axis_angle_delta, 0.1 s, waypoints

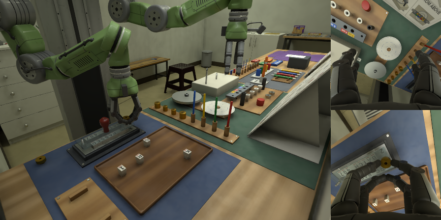R 335 -22 862, 0 0 -100, 33 94 0, 18, tips 18 -17 146, 18 18 146, -18 5 142, -18 -5 142. L 466 364 996, 0 0 -100, 57 -82 0, 126, tips 18 74 147, 18 -74 147, -18 -74 147, -18 74 147. Base. Camera 842 -270 1172, -69 57 -45, 65 76 -3

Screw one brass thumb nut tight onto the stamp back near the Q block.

right position: -1.2 -1.1 0.0; rotation: 0.00 0.00 -1.00 54.1; gripper: 0.3; thumb: 0.0 1.7 -0.7; index: 0.0 -2.3 -1.0; middle: 0.0 -1.0 -0.5; ring: 0.0 1.0 -0.5
left position: 0.0 0.0 0.0; rotation: -0.18 -0.96 -0.21 0.3
base: 0.0 0.0 0.0
